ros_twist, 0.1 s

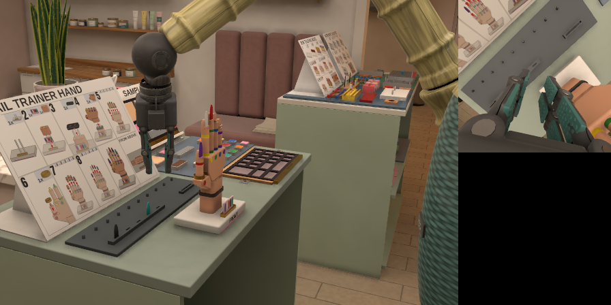R 735 -47 139, 5 -14 -99, -93 -36 1, 27. Camera 367 899 481, 21 -93 -30, -97 -23 2

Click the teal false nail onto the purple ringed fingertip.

twist: {linear: {x: 0.055, y: -0.015, z: -0.155}, angular: {x: 0.00, y: 0.05, z: -1.48}}
gripper: {position: 0.030}
